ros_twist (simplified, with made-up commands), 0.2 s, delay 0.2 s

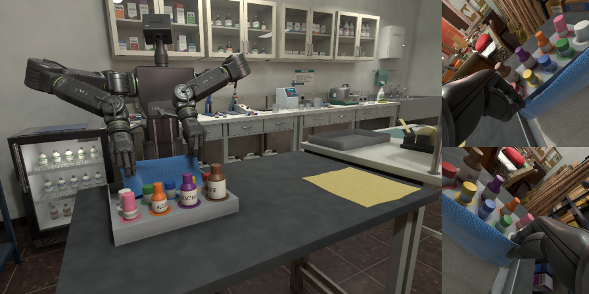R 569 -238 103, 6 0 -100, 100 0 6, 0, tips 11 33 106, 22 41 105, 6 45 109, -9 36 47, -18 35 43. L 564 -50 125, 2 0 -100, -100 0 -2, 0, tips 9 -36 101, 19 -35 103, 7 -46 102, -8 -36 47, -18 -35 43. Base. Camera 1280 -286 327, -88 41 -23, 43 90 -4

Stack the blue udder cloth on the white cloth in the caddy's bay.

right_twist: {linear: {x: -0.036, y: 0.001, z: -0.035}, angular: {x: 0.02, y: -0.09, z: 0.01}}
right_gripper: {position: 0.000}
right_thumb: {thumb_x: 0.000, thumb_y: 0.000, thumb_z: 0.000}
right_index: {index_x: 0.000, index_y: 0.000, index_z: 0.000}
right_middle: {middle_x: 0.000, middle_y: 0.000, middle_z: 0.000}
right_ring: {ring_x: 0.000, ring_y: 0.000, ring_z: 0.000}
right_little: {little_x: 0.000, little_y: 0.000, little_z: 0.000}
left_twist: {linear: {x: -0.045, y: -0.003, z: -0.047}, angular: {x: 0.00, y: -0.02, z: 0.00}}
left_gripper: {position: 0.000}
left_thumb: {thumb_x: 0.000, thumb_y: 0.000, thumb_z: 0.000}
left_index: {index_x: 0.000, index_y: 0.000, index_z: 0.000}
left_middle: {middle_x: 0.000, middle_y: 0.000, middle_z: 0.000}
left_ring: {ring_x: 0.000, ring_y: 0.000, ring_z: 0.000}
left_little: {little_x: 0.000, little_y: 0.000, little_z: 0.000}
cmd_vel: {linear: {x: 0.000, y: 0.000}, angular: {z: 0.00}}
